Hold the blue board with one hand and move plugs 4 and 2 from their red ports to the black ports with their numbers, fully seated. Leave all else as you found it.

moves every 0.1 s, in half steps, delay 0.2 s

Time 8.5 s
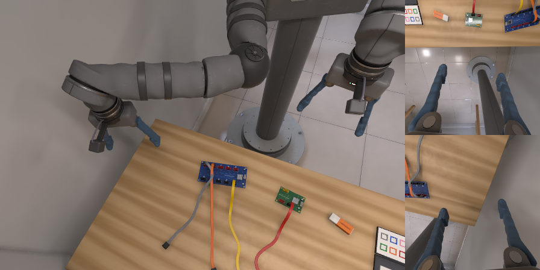C561 R441652330500600500400500496124e521602351 L570631331500600500416500555124e650578355

hold
R502500501500498500500
R504502502499492497500
R512506503498482495500e509474495
R523514506495466491500e517452492
R539520507494450489500e526430492
R557528504491434485500e532414493
R577532500490422484500e537400497
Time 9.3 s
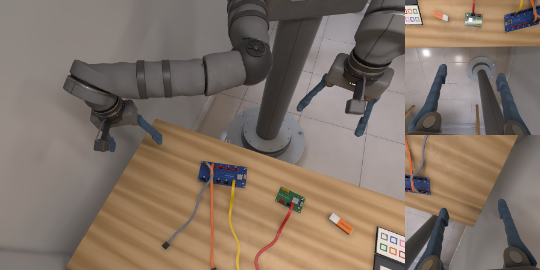C561 R443653330502600499401502488124e522599350 L570631331500600500416500555124e650578355

R597536494488410483500e541390501
R615534489485402484500e545384507
R627530483484398486500e546384515
R632524481483400490500e544390520
R628516480482406492500e540400523
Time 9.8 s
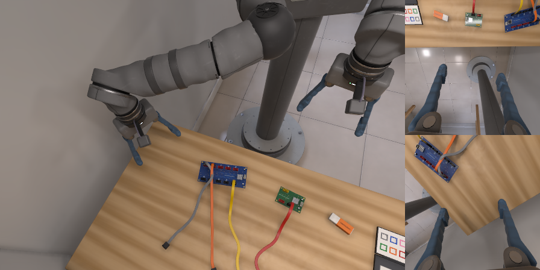C561 R460660330516599495426509434124e529580350 L570631331500600500416500555124e650578355

R614510482483418494500e535416525
R591506484486436496500e526436521
R562502489490456498500e517456515
R536500494
hold
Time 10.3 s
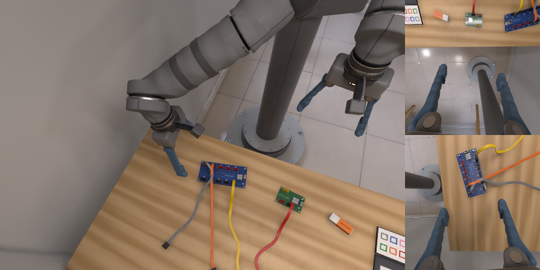C561 R483663326523597495475501403124e537561354 L570631331500600500416500555124e649578355

hold
hold
hold
R500502500500500500460 L490518493495496502460
R500504500500500500460 L478538486487492505460
R500506500500500500460 L454564475476486509460
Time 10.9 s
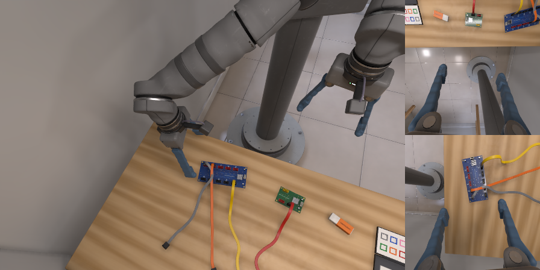C561 R486663326524597495481500402124e538558355 L570631331500600500416500555124e650578355

R500506500500500500460 L432580466467482514460
R500506500500500500460 L407586462459478517460e452582500
R500508500500500500460 L389582458457476518460e433580502
R500508500500500500460 L375572460454476519460e416572505
R500508500500500500460 L368562461454476519460e403564510
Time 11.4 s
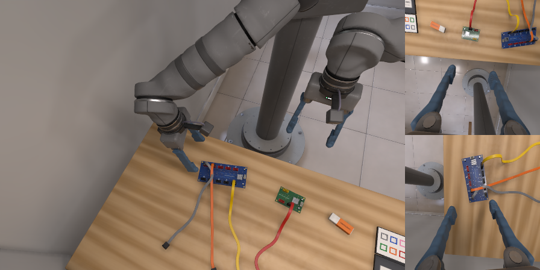C561 R486664326524597495481500402084e538559355 L561643327495599485412503547084e646587355

R500508500500500500470 L365558462453476520470
R500508500 L365558464453476520500
R500508500 L375560467454478519500
R500508500 L388558471458480516500
R500506500 L414550476466484513500
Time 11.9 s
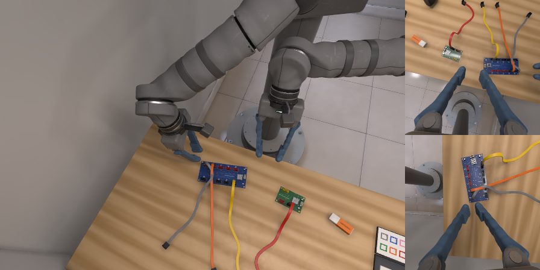C561 R486665326523597495481500402014e538560354 L537656319489589456405503530036e627600357

R500506500 L438540482473488512500
L464526488
L481514493
L493504497
hold
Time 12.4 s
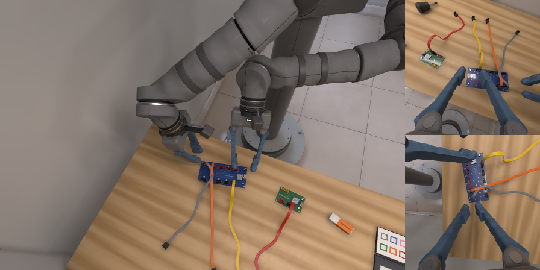C561 R486666326523597495481500402014e538561354 L520666315488577437402501519036e610608363

hold
hold
R501508498 L500522496
R499518497500498500500 L499546493
R499530497 L499566488500498500500e488526512
R499540497 L499570488e487526514
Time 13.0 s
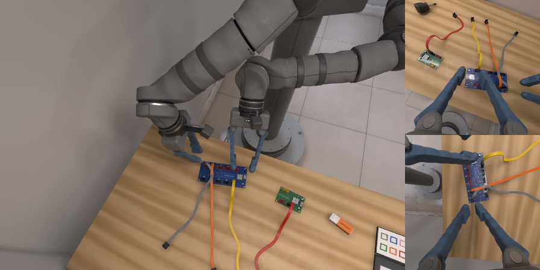C561 R486667326523597495481500402014e538561354 L519667314488575436402500519036e610609364

R501546498 L498560490
R503550499 L499550493
R507546499 L499532497
R511540501 L500520500500502500464
R517530497 L500510500
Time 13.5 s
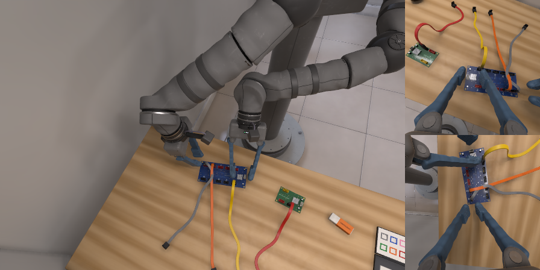C561 R486674325524597496482500402014e537567352 L519679312489576435402500518036e607614366

R523522497 L500510500
R524514496 L502514501
R524508496 L504520502
L505528504500500496500
L505536504
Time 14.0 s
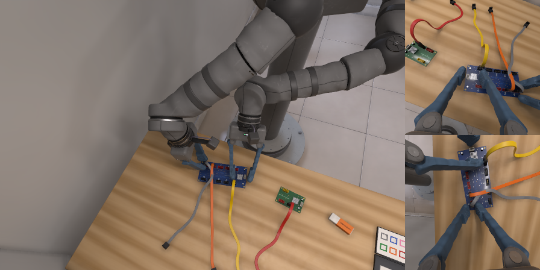C561 R489680325524597496482500402014e539571352 L519681312487575435402499518035e608615367

L507538503
hold
R499502497 L502538505503500493500
hold
hold
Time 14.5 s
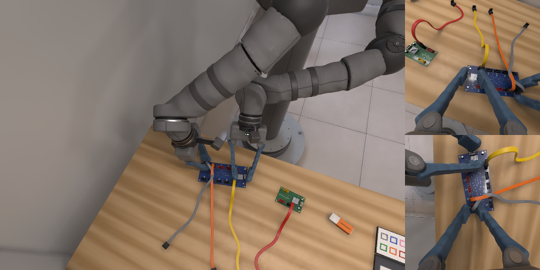C561 R491680324523597496482500402014e541571352 L519681312487574434402500518024e608616367

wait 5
R499504497
hold
hold
hold
hold
R499502497500500500486
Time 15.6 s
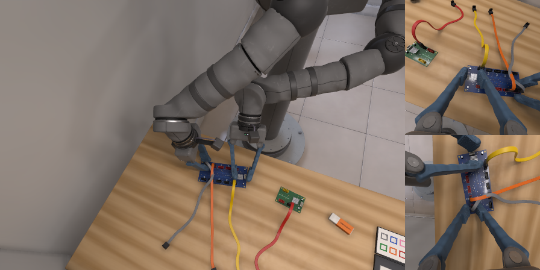C561 R491681324523597496482500402014e540572352 L519681312488574434402500518024e608616367

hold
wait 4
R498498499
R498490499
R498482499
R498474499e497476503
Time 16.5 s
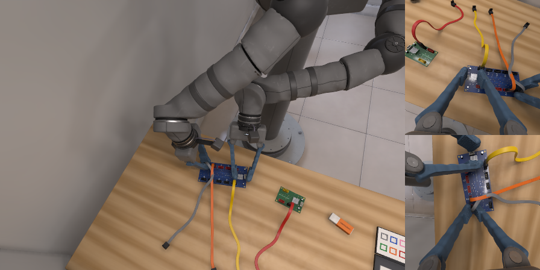C561 R491681324523597495482500402004e541572352 L519681312488574434402500518024e608616367

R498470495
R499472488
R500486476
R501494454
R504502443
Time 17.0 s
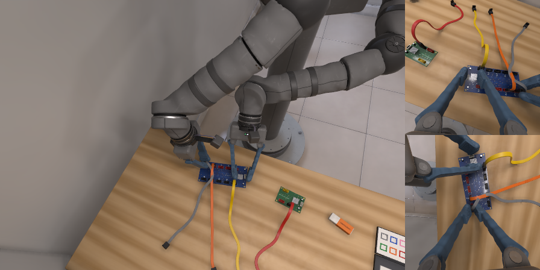C561 R491677324523597495482499402006e541568353 L519681312487574434402500519024e608616367

R512512435
R519518445
R522518462
R519512478
R512508488498500499500
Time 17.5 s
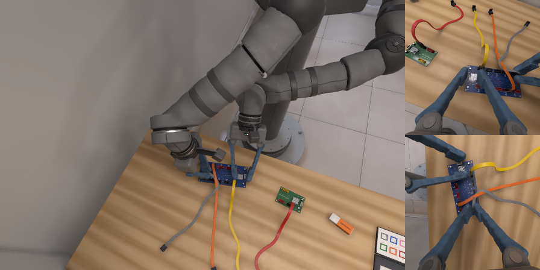C561 R492677314524597496482500402004e540572352 L519681312487574434402500519024e608616367

hold
hold
hold
R502500496
R498496499
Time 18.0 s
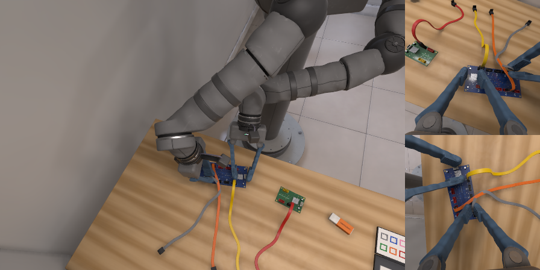C561 R494678312523597496482500402004e541573352 L519681312488574434402500518024e608616367

R498490499498498499500
R499486497
R504490495
R510496493
R510500493
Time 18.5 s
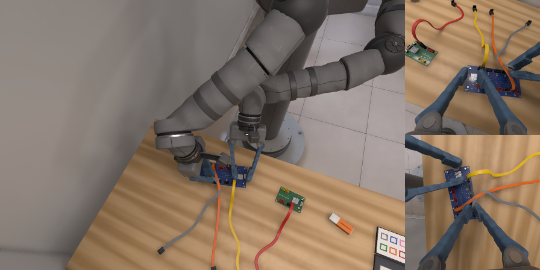C561 R494677312524597495483500402004e541572352 L519681312488574434402500518024e608616367

hold
hold
hold
hold
hold
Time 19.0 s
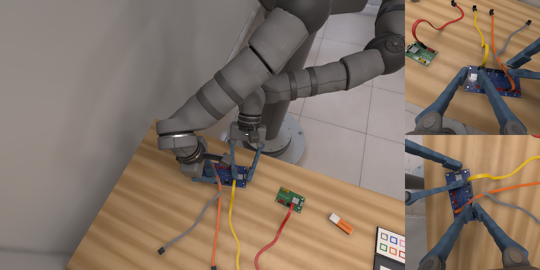C561 R496676311523597496483500401004e542572353 L519681312488574434402500518024e608616367

hold
hold
R498500499493498492500
R498500499483496484500
R496500498477496478500e445470495
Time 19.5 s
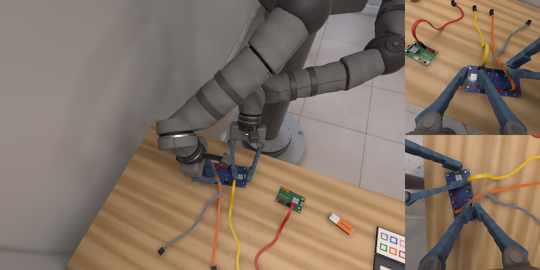C561 R496676311524597496483500401004e542572353 L519681312488574434402500518024e608616367

R496502498474496475500e439472494
R499502497472496474500e442486493
R499504497474496475500e452502494
R499502497480498482500e468508494
hold
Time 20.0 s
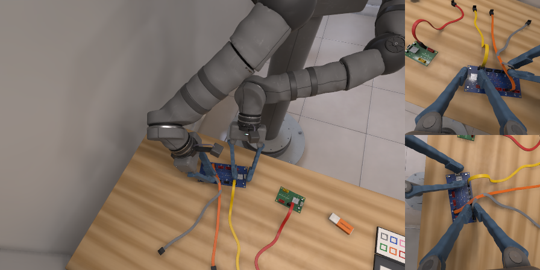C561 R496676311534593485485490402004e533568352 L519681312488574434402500518024e608616367

hold
R498502499
hold
hold
hold
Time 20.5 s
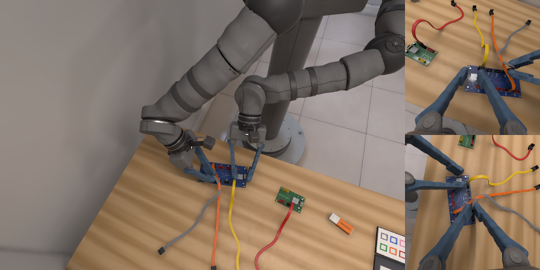C561 R496676311543587475484480403004e529569351 L519681312488574434402500518024e608616367

R498506499
R498510499
R498514499
R498516499
R498516499502498501500
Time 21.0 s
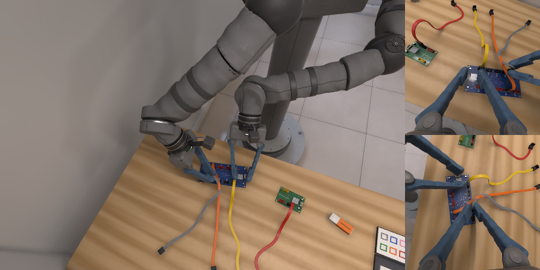C561 R496676311543587476484480403004e529569351 L519681312488574434402500518024e608616367

hold
hold
hold
R501508498
R501502498
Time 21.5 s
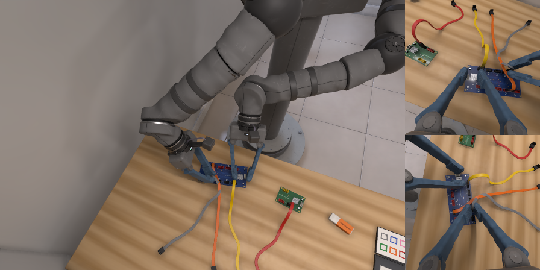C561 R495677311543587476485481403004e529570351 L519681312488574434402500518024e608616367

R503502499
R502504501
R502508501
R502512501
R502514501
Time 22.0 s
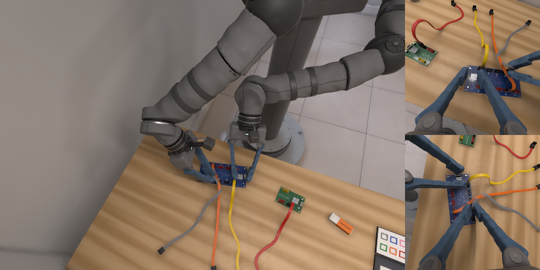C561 R496677311543587476485481403004e530570351 L519681312488574434402500518024e608616367

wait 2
R503508499
R503502499
R503502497
R503504497
R503508499
R503514499
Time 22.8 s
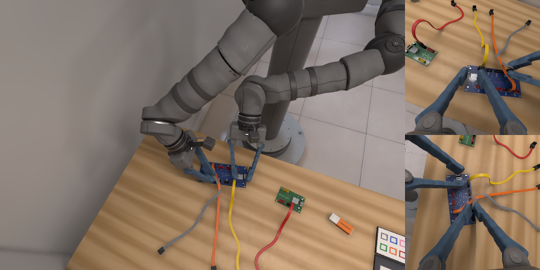C561 R496677311543587476485481403004e530570351 L519681312488574434402500518024e608616367

R503516499
hold
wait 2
R502514501499494497500
R500514500498488495500e486516496
R499514502496484494500e480522495
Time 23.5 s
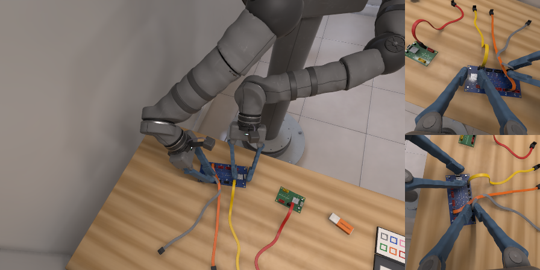C561 R496677311543587476485480403004e530570351 L519681312488574434402500518024e608616367

R500514500494482493500e483526494
R500512500494482493500e485526495
R500512500494484493500e486526496
hold
R501512498499492497500
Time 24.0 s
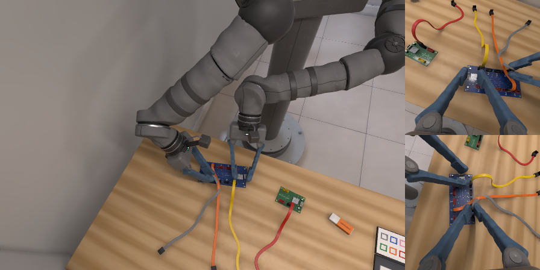C561 R495677312548585477493478403003e526572350 L519681312488574434402500518024e608616367

hold
hold
hold
hold
R503514499500500504500
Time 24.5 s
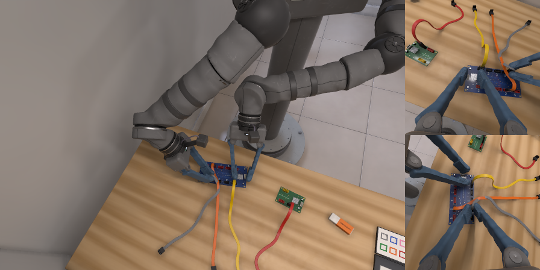C561 R495677312551583479497477403003e525574350 L519681312488574434402500518024e608616367

R504518500501500507500
R506522501502500510500
R506524501503498508500
hold
hold
hold
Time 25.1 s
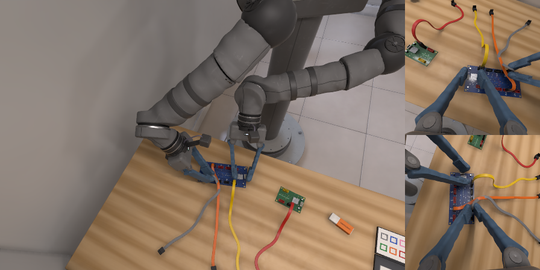C561 R495678312547585478498477403003e528574350 L519681312488574434402500518024e607616367

R506528501
R508532502
R510534502
R508532502
R504520500
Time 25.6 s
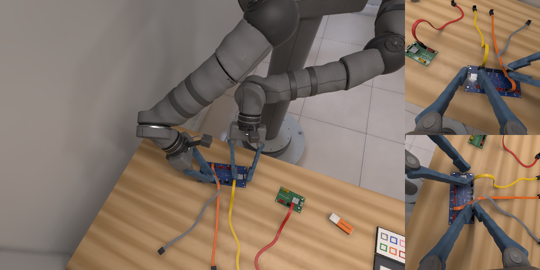C561 R495678312547586478498477403003e529575350 L519681312488574434402500518024e607616367

R501506498
R501502498
hold
hold
L503538503
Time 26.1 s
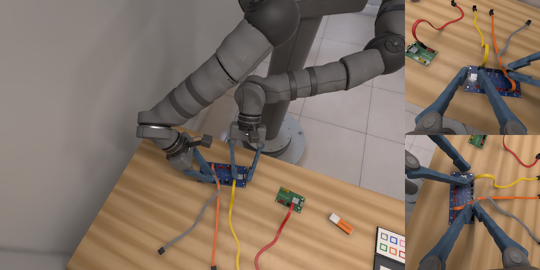C561 R495678312546586479498477403003e529574350 L519681312488574434402500518024e608616367

hold
hold
R501502498500500500510
R501502498500500500508
hold
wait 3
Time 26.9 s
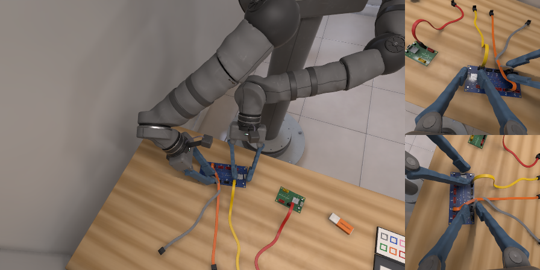C561 R496678312546586479498477403016e529574350 L519681312488574434402500518024e608616367

R496502498505504504500
R496504498514510513500
R496506498522516519500
R499508497528520526500
R497510497530522527500
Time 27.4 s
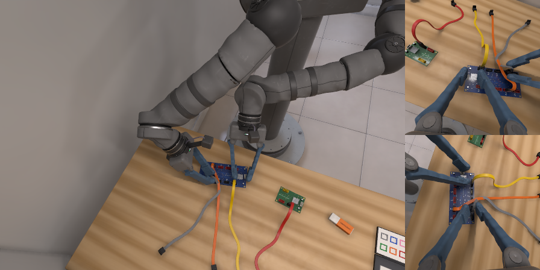C561 R495678312544587480497479402014e531575350 L519681312488574434402500518024e608616367

R498512495530522527500
R497512497525518522500
R497510497
hold
R499504497503502503500
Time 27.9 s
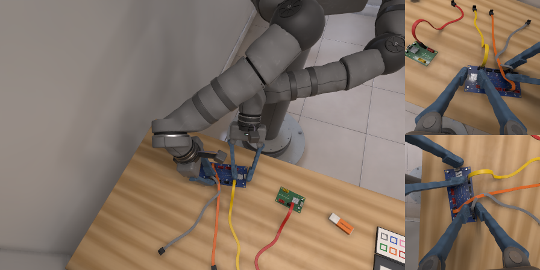C561 R495679312527596493485497401014e543580352 L519681312488574434402500518024e608616367

R499504497502500501500
hold
hold
hold
R501502498500500500486
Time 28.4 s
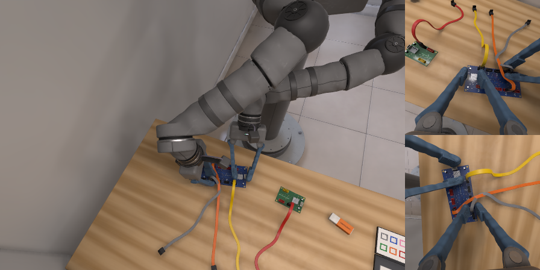C561 R495680311524597496483500401014e544582352 L519681312488574434402500518024e608616367

hold
hold
hold
hold
hold
hold
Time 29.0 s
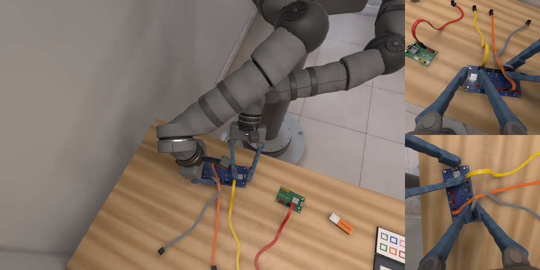C561 R495680311524597496483500401005e545582352 L519681312488574434402500518024e608616367

R498504499501498507500
R498506499503498512500
R499512502502498514500
R499520502
R498528504
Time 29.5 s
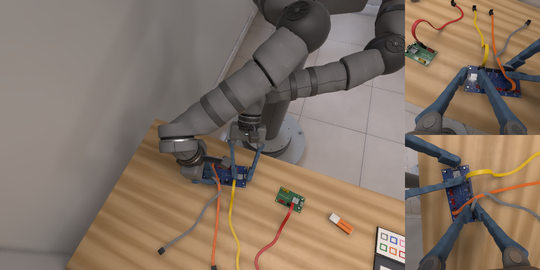C561 R495680311521598496483500401004e546582353 L519681312488574434402500518024e608616367

R500532504
R498534504
R498526504
R499514502
R498500499504500502500
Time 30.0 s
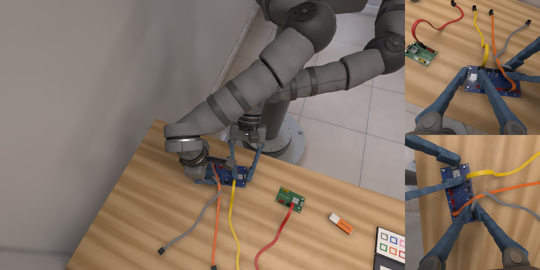C561 R495681312518598496484499401004e549583353 L519681312488574434402500518024e607616367

R498498499
hold
hold
hold
R498498499500500500510
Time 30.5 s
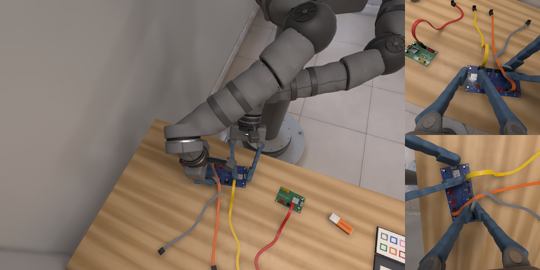C561 R495681312517598497484500401004e549584353 L519681312488574434402500518024e608616367

R498498499500500500508
hold
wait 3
R496502498
R489500499501500498500
R478500501
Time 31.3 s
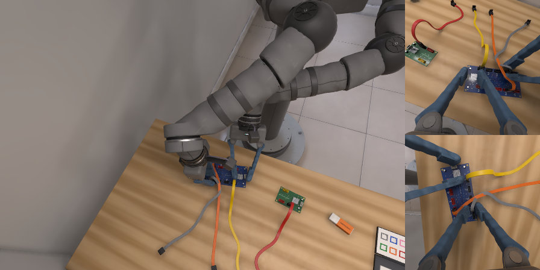C561 R495680312517598497484500401014e549583353 L519681312488574434402500518024e608616367

R469494505500500496500e469486490
R468490512e468482492
R475490526500500496500
R487494542500500496500
R499500555500500496500
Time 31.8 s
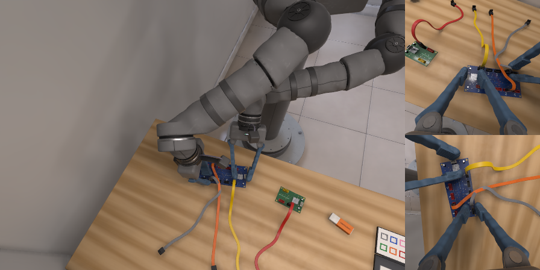C561 R491679313519598497484500401014e545582352 L519681312488574434402500518024e608616367

R509506557500500496500
R519512544500500496500
R528514526500500496500
R533514509500500496500
R534512498
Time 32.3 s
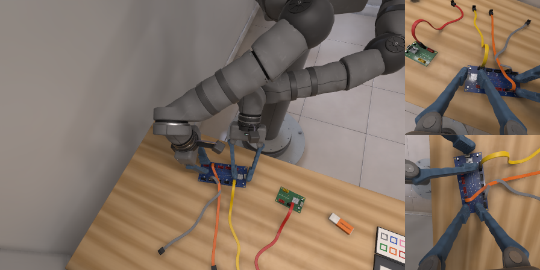C561 R490679321521598496483500401014e546579353 L519681312488574434402500518024e608616367

R526508496502500496500
hold
hold
hold
hold
